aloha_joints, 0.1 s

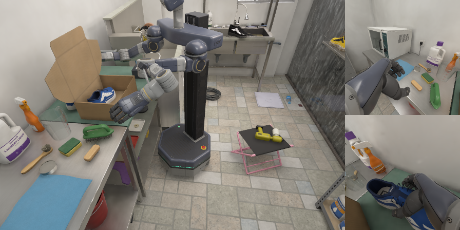R joints 52 70 -61 49 94 -54 18, 693 -359 947, 23 73 -64, 93 -35 -7, 81, tips 15 -1 124, 21 95 125, 4 96 126, -13 95 121, -28 95 107. L joints -4 100 78 75 -33 -100 -31, 621 350 1142, 33 -60 -73, -94 -28 -20, 41, tips 15 -19 124, 21 -75 125, 4 -75 125, -12 -75 122, -27 -77 109. Torso joints 522. Base. Camera 789 981 1616, -43 -64 -64, -80 60 -5
[-0.068, 1.742, 1.354, 1.308, -0.568, -1.737, -0.542, 0.42, 0.015, -0.019, 0.124, 0.021, -0.075, 0.125, 0.004, -0.075, 0.125, -0.012, -0.075, 0.122, -0.027, -0.077, 0.109, 0.907, 1.219, -1.056, 0.852, 1.648, -0.936, 0.316, 0.85, 0.015, -0.001, 0.124, 0.021, 0.095, 0.125, 0.004, 0.096, 0.126, -0.013, 0.095, 0.121, -0.028, 0.095, 0.107, 0.522, 0.000, 0.000, 0.000]

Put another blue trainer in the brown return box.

[-0.068, 1.742, 1.354, 1.308, -0.568, -1.737, -0.542, 0.43, 0.015, -0.018, 0.124, 0.021, -0.075, 0.125, 0.004, -0.075, 0.125, -0.012, -0.075, 0.122, -0.027, -0.077, 0.109, 0.898, 1.201, -1.055, 0.844, 1.640, -0.921, 0.304, 0.78, 0.015, 0.001, 0.124, 0.021, 0.094, 0.125, 0.004, 0.095, 0.126, -0.013, 0.095, 0.121, -0.028, 0.095, 0.107, 0.522, 0.000, 0.000, 0.000]
